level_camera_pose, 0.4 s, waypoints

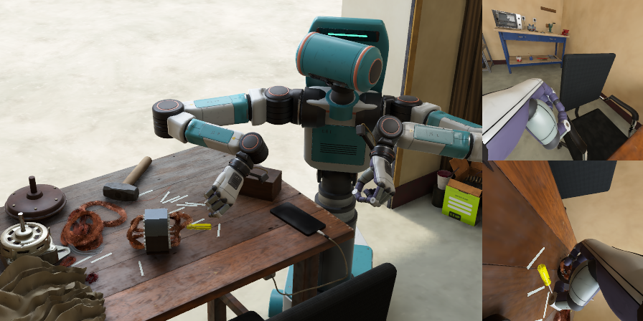R -89 1090 1656, -71 71 1, -2 0 -100, 17, tips 17 23 104, 17 73 105, 7 36 87, -9 31 78, -19 32 70. L 298 974 1517, -64 71 -29, -42 -1 91, 0, tips 17 -40 103, 20 -52 102, 7 -33 78, -8 -30 71, -17 -31 63. Camera 1145, 0 49 87, 100 0 0
R478772664429571501498500400017t500500500i500500500m500500500r500500500l500500500 L575744629436571471458499591000t500500500i500500500m500500500r500500500l500500500

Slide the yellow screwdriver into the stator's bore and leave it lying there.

R477775664429571501499500400016l501500501 Lt500499499r499500499l501500501
